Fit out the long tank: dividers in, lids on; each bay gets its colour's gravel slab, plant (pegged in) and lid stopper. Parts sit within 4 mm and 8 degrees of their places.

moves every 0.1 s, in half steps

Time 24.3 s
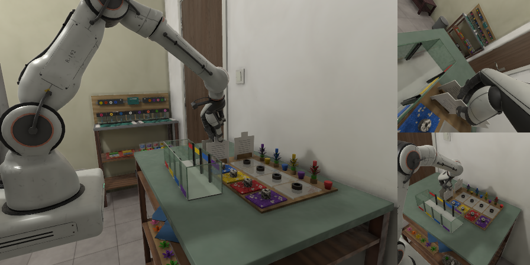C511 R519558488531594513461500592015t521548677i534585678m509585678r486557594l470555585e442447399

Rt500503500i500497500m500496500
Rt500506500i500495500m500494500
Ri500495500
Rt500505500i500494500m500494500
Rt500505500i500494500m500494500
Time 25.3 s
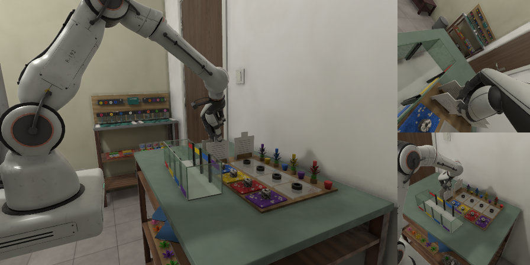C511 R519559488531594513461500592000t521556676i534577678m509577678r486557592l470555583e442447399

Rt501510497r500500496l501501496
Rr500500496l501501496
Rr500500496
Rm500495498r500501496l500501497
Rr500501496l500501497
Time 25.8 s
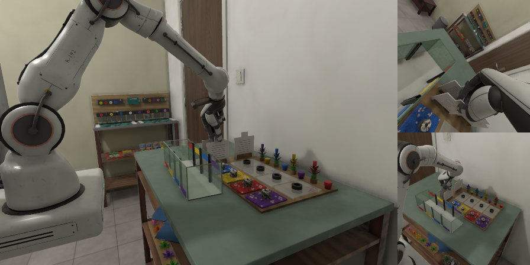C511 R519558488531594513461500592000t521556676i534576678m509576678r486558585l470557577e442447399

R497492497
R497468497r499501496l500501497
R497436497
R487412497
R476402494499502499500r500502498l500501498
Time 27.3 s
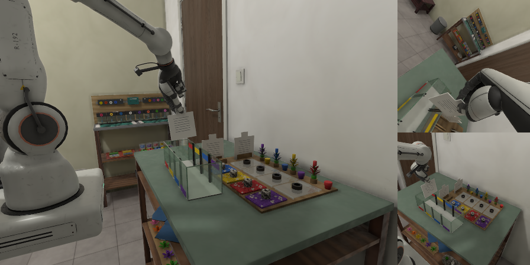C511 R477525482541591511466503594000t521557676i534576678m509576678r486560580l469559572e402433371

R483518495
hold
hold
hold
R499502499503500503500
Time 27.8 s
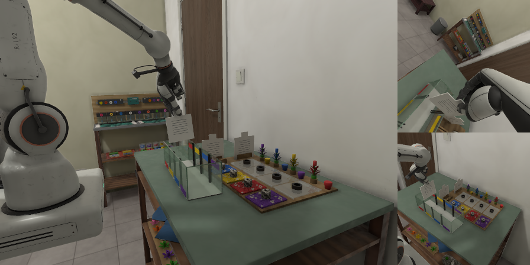C511 R475527482540591512466503594000t521557676i534576678m509576678r486560580l469559572e401433371

R500506500507498504500
R501508499509496502500
R503506497507496501500
R500506497504498501500
R500508497
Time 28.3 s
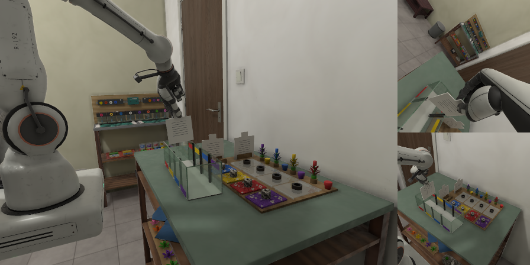C511 R475529482537591517464497593000t521557676i534576678m509576678r486560580l469559572e402433371

R500510497
R500508497
R499506499
R497506497
R493506496
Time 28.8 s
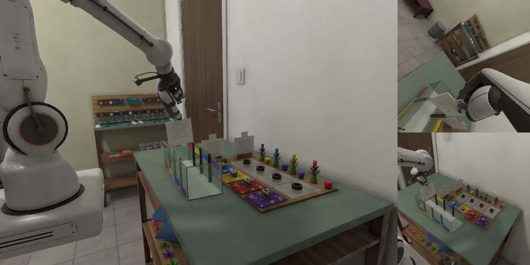C511 R475532482537591517464497593000t521557676i534576678m509576678r486560580l469559572e402433372

R493504496
R496506496
R500510497
R506514500499500504500
R511516502498500509500
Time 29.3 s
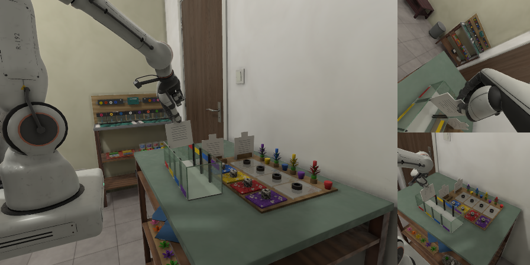C511 R475535482536592517464497593000t521557676i534576678m509576678r486560580l469559572e403433372

R510510501
hold
hold
hold
R507514501499500504500
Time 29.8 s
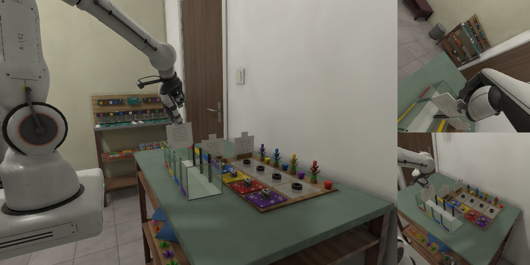C511 R476536482534593516464497593000t521557676i534576678m509576678r486560580l469559572e405433374

R513532503498500509500
R511548502498500509500
R504554498
R500560497
R500560497
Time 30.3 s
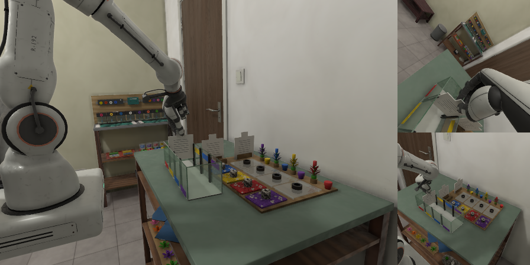C511 R477551483529595515464496593000t521557676i534576678m509576678r486560580l469559572e412434382

R500550497
R500538497
R499528499
R499518499
R498510496
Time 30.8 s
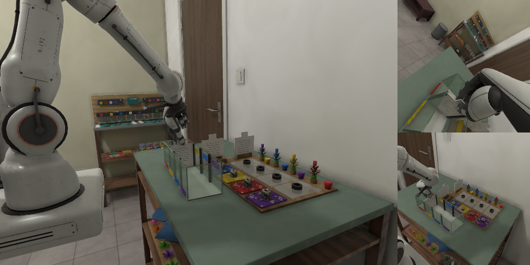C511 R477560483529594515464496593000t521557676i534576678m509576678r486560580l469559572e417436386

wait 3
Rt500505498i499498499m500497499
Rt501500500i500499500m500499500
R500498500t500499500i500501500m500501500
Rt500499500i500502500m500502500
Rt500498500i500503500m500503500
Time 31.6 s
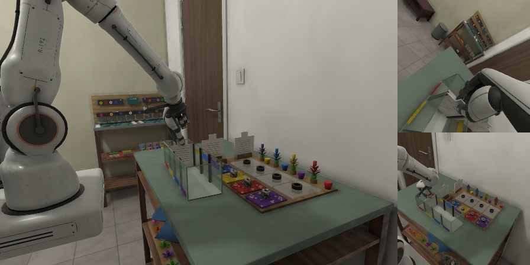C511 R477560483529594515464496593002t521555676i534578678m509578678r486560580l469559572e417436386

R500498497t500497500i500503500m500503500
Rt500494500i500506500m500506500r500500504l501498505
Rr500498505l500498504
Rr500496506l501497508
Rr500498507l501499504
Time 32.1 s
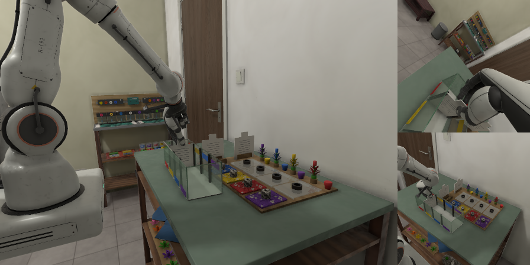C511 R477560483529594515464496593014t521549676i534584678m509584678r486558585l469557577e417436386

hold
Rr500500506l500500502
Rr500500503l500500502
Rr500500503l500500502
Rr500500502l501500502
Rl501500502
Rl501500502
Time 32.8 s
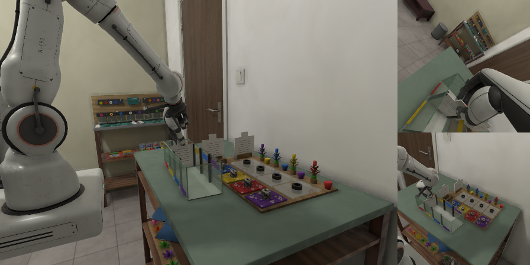C511 R477560483529594515464496593015t521548676i534584678m509584678r486557593l470556582e417436386

R503484500l500499502
R508456499
R529444507
R559454518499498499500
R585468528
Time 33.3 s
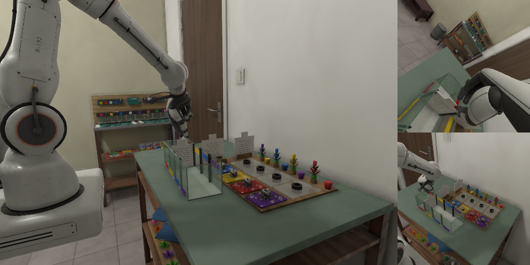C511 R484550485530594515464497593015t521548676i534584678m509584678r486557594l469555584e417436386

R594478530499498499500
R595484528500498500500
R594488530500496500500
R594490530
R592492529500498497500
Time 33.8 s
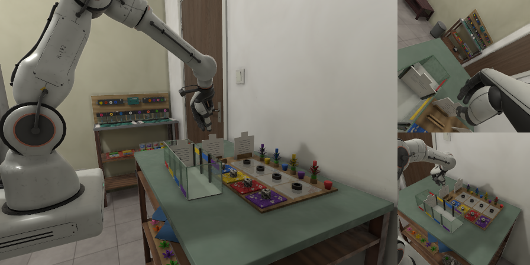C511 R510547494528595514461498592015t521548676i534584678m509584678r486557594l469555584e435443397

R594494530
R595496531501498496500
R594496530501498496500
R594496530500498497500
R591496527501498499500
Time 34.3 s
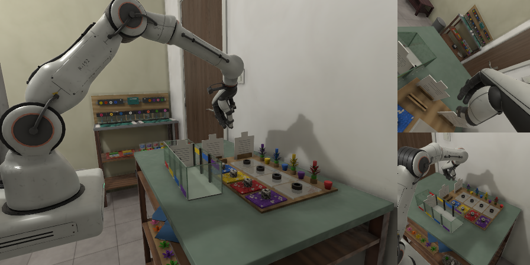C511 R535546502529595513459500591015t521548676i534584678m509584678r486557594l469555584e453458407

R585496528503498497500
R575498524501498496500
R553508518
R536514511
hold
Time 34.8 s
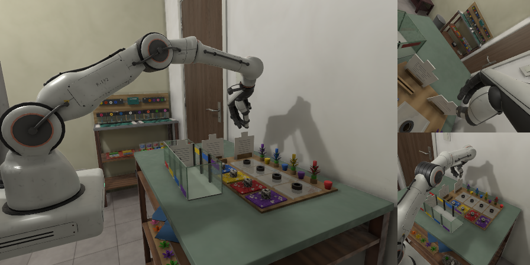C511 R552548508529595513457500591015t521548676i534584678m509584678r486557594l469555584e467478414

R503498500
hold
hold
R497514500501504499500
R496530502501506499500
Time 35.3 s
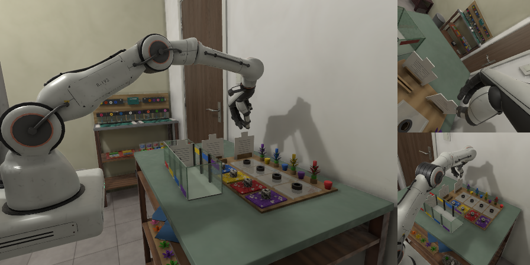C511 R554549509531594514459500591015t521548676i534584678m509584678r486557594l469555584e467477414

R496534502500506500500
R497528500
R499526499
R498522496
R498512496
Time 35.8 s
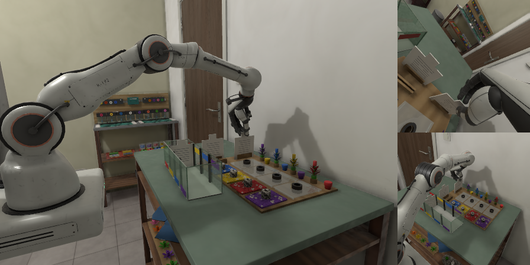C511 R553558509531594513461500592015t521548676i534584678m509584678r486557594l469555584e467478415

hold
hold
Rt500502500i500498500m500497500
Rt500504500i500496500m500495500
Ri500496500m500495500
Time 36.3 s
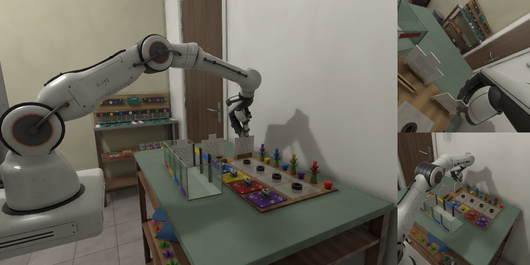C511 R553559509531594513461500592011t521550676i534583678m509582678r486557594l469555584e467478415

Rt500504500i500496500m500494500
Rt500504500i500496500m500495500
Ri500496500m500494500
Rt500504500i500495500
Rt501500500i500497500m500498499
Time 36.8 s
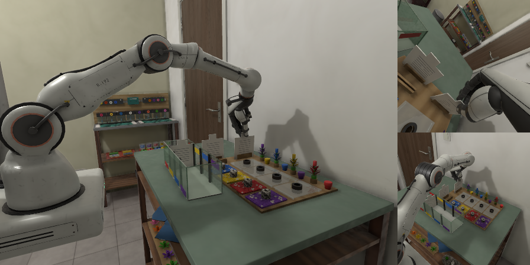C511 R553558509531594513461500592001t521554677i534577678m509575679r486557594l469555584e467478415

Rt501505498i499499499m499498498r500500499l501500499
Rt501509497i499498499m499496498r500500496l501501497
Rt501512496i499497498m499495497l501501496
Rr500500496l501501496
Rm500494497r500500496l501501496
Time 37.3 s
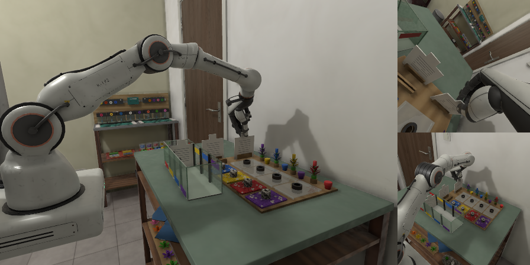C511 R553559509531594513461500592000t521555676i534576677m509575678r486557590l470556581e467478415

Rr500500496
Ri499496499r500501496l500501497
R500492497r500501496l500501497
R498468496
R494440495r499501496l500501497
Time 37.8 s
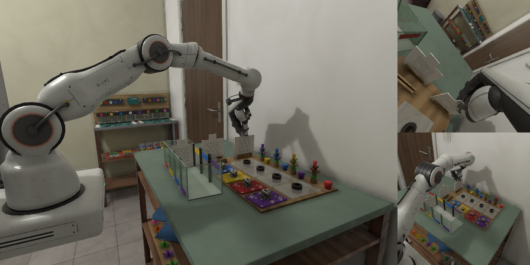C511 R553556509531594513461500592000t521556676i534576678m510575678r487558584l470558576e466477414

R475424480
R451426465501502499500
R433436452500502497500t500510497r500502498l500501498
R424452444499502499500
R420460442499502499500
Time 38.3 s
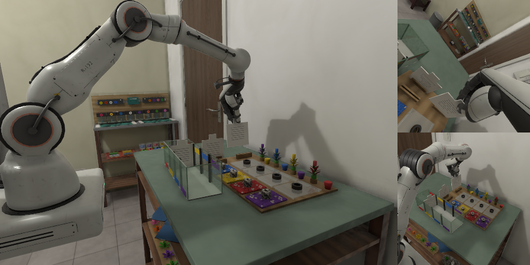C511 R540539500533593513462500593000t521556676i534576678m510575678r486559580l469559572e452456405

R420460442r499502499
R420460442499500499500
R420460442499502499500
R420462442
R419468441497502500500
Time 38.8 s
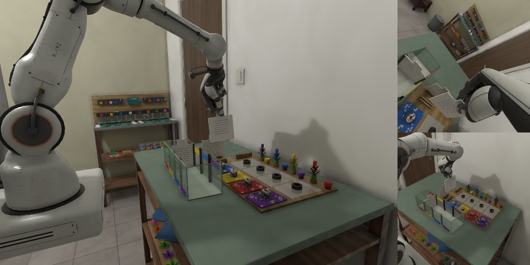C511 R519529485537592513464501593000t521556676i534576678m510575678r485561579l469560572e430440391

R417476440497502500500
R414480440
R414486440499500499500
R413492439499502499500
R414496437497502500500
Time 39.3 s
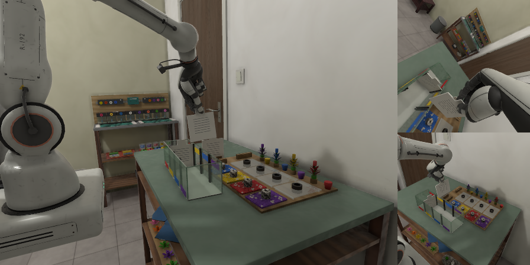C511 R499524471539591513465502594000t521556676i534576678m510575678r485561579l469560572e406433374

R420498442497502500500
R439510457
R464522474
R485520490
R496508496499500501500
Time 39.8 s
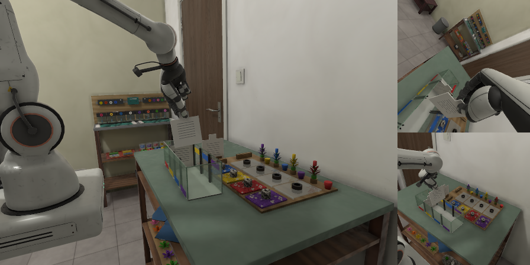C511 R483527459540591512467503594000t521556676i534576678m510575678r485561579l469560572e393434365

hold
hold
hold
hold
hold
R501500501
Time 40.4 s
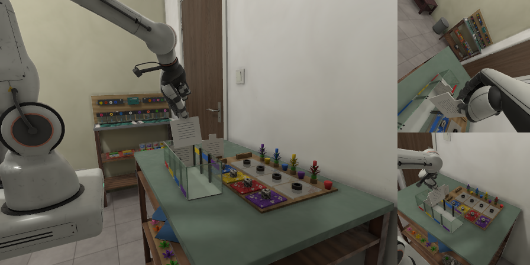C511 R483527459540591511467503594000t521556676i534576678m510575678r485561579l469560572e393434365

hold
hold
R500498497
hold
R500500497501498501500
R500502497503496503500
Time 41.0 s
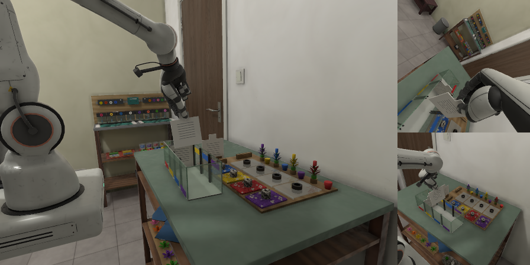C511 R483527460540591512466502594000t521556676i534576678m510575678r485561579l469560572e394434366

R500504497506494502500
R500504494506492502500
R500502494506492502500
R501500496506494502500
R501504499504496501500
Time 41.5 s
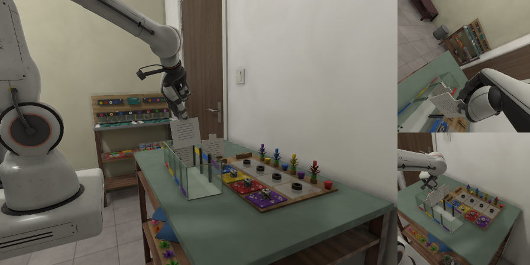C511 R483528459537591519460497592000t521556676i534576678m510575678r485561579l469560572e395434367

R501508499
R499510499
R499510499
R499508499
R497506497
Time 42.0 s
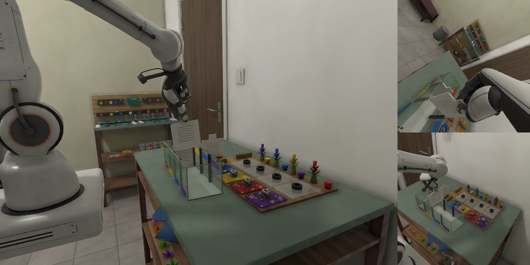C511 R483531460536591520459496591000t521556676i534576678m510575678r485561579l469560572e396434368

R496506496
R494504495
R493506496
R496508496
R503512500500500503500
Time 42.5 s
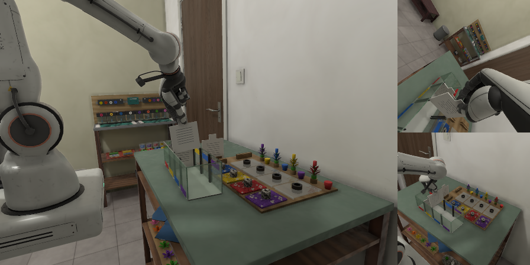C511 R482533459537591520460496591000t521556676i534576678m510575678r485561579l469560572e395434367

R511516502498500506500
R511514502496500507500
R504506501t499509497
hold
hold
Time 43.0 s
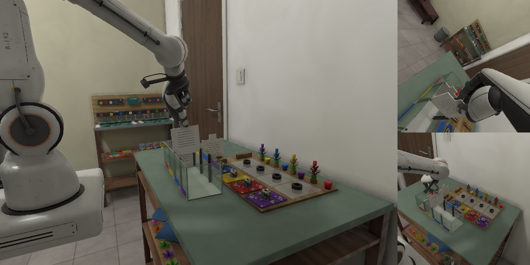C511 R483536460533593519460496591000t521556676i534576678m510575678r485561579l469560572e400433370

hold
R507514501499500504500
R514530502498500509500
R513548503498500509500
R506554500
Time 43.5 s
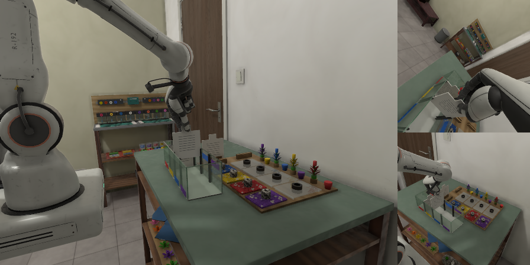C511 R485542460529594517460495591000t521556676i534576678m510575678r485561579l469560572e406433374

R500560497
R500560497
R499554499
R499538499
R500528497
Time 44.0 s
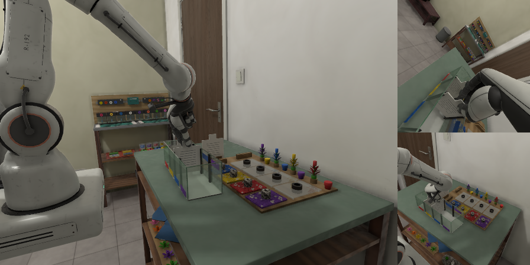C511 R485557460528594517460495592000t521556676i534576678m510575678r485561579l469560572e414434378

R500520497
hold
R499502499
hold
hold
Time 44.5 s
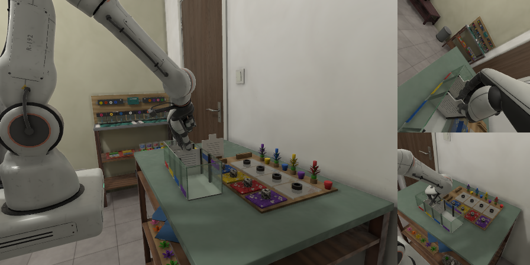C511 R485559460528594517460495592000t521556676i534576678m509575678r485561579l469560572e415435379

Rt499507498i499497499m499496499
Rt500502499i500499499m500499499
Rt500499500i500501500m500501500
Rt500499500i500501500
Rt500498500i500502500m500502500
Rt500498500i500503500m500503500
Rt500494500i500506500m500507500r500499502l500499502
Ri500506500m500507500
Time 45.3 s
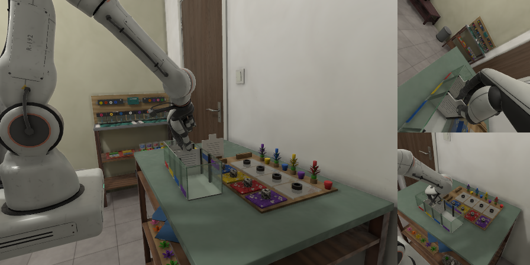C511 R485560460528594517460495592009t521550676i534581678m509581678r486560580l468559573e415435379

Rt500497500r500497508l501497507
Rr500498506l501498504
Rl501498508
Rr500500503l501499506
Rr500500503l501499506
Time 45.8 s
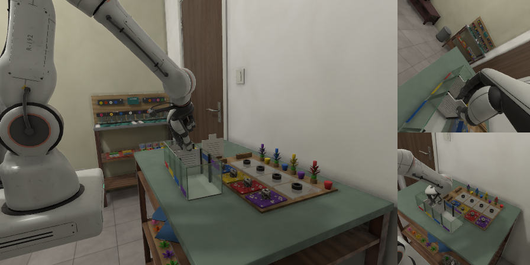C511 R485559460528594517460495592014t521549676i534584678m509584678r486558588l469556583e415435379

Rr500500503
Rr500500503
Rr500500503
hold
R499492499r500499502
R503470503
R511446512
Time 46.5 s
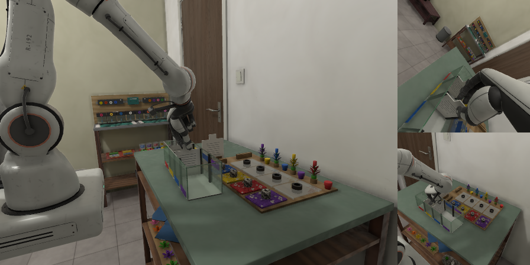C511 R485557461529594518460495591014t521549676i534584678m509584678r486557593l470555585e414434379

R528448538499500499500
R546464565
R558480579497500500500
R560486580499502499500
R558488579500502497500
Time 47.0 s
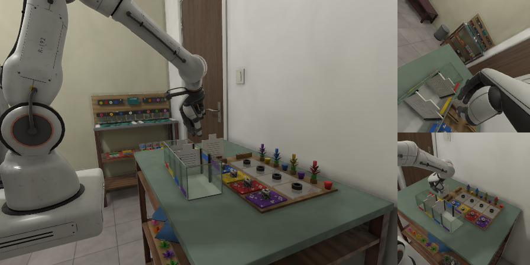C511 R496549475529595515460497592014t521549676i534584678m509584678r486557594l470555585e423437386

R559488582500502497500
R559488582500502497500
R553490576
R542500556501500496500
R526510534
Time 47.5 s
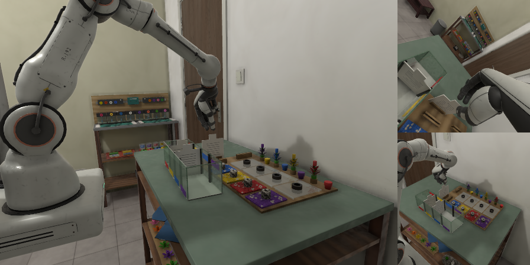C511 R512547497530595512461501592014t521549676i534584678m509584678r486557594l470555585e437445400

R512508513
hold
R500498497
hold
R499500499
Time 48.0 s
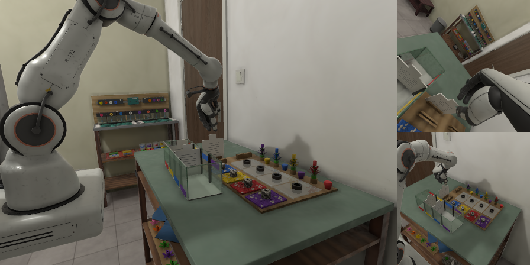C511 R514548499531594513461500592014t521549676i534584678m509584678r486557594l470555585e438446401

R495514503
R493530507
R495536506
R496530502
R499524499
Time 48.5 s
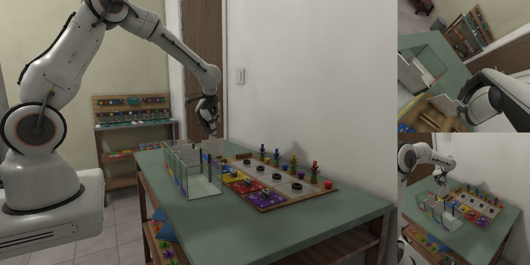C511 R513555501531594513461500592014t521549676i534584678m509584678r486557594l470555585e440448403

R499522499
R497514497
hold
R500496497
hold
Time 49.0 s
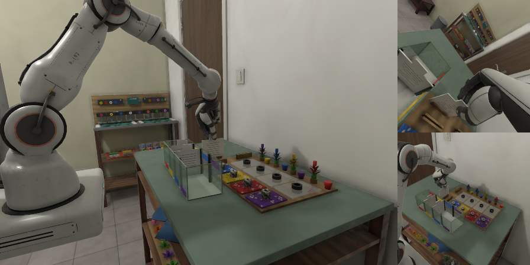C511 R513559501531594513461500592014t521549676i534584678m509584678r486557594l470555585e441449404

Rt501504501i500496501m499495500
hold
Rt500504500i500495500m500495500
Rt500506500i500493500m500495500
Rt500506500i500493500m500495500
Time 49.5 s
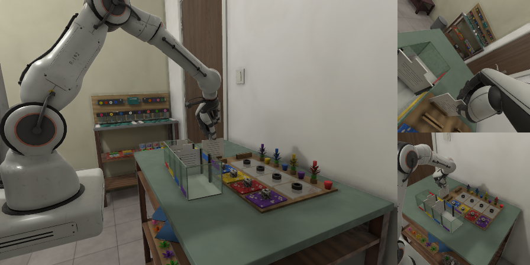C511 R513559501531594513461500592004t521553677i534579678m509578678r486557594l470555585e441449404

Rt500505500m500495500
Rt500502499i499498499m500498499
Rt501507497i499497498m500497498r500500498l500500498
Rt501512496i499495498m499496497r500500496l501500496
Rt501513496i499494498r500500496l501501496
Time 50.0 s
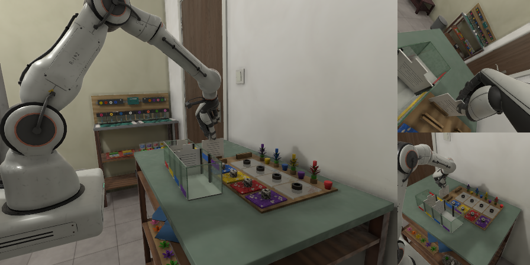C511 R513559501531594513461500592000t521556677i534576678m509576678r486557592l470555583e441449404

Rm500495497r500500496l502501496
Rm500494497r500500496l501501496
Rr500501496
R497496497r500501496l500501497
Rr500501496l500501497
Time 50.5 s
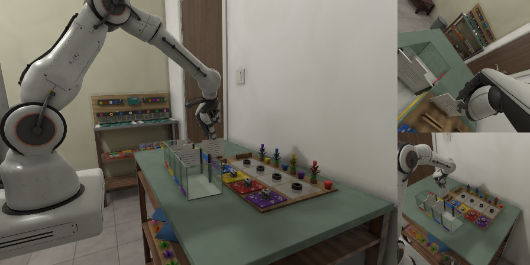C511 R513559501531594513461500592000t521556677i534575679m509576678r486557586l470557578e441449404

hold
Rr500501496l500501497
hold
R500492497
R500466497r499502499l500501499
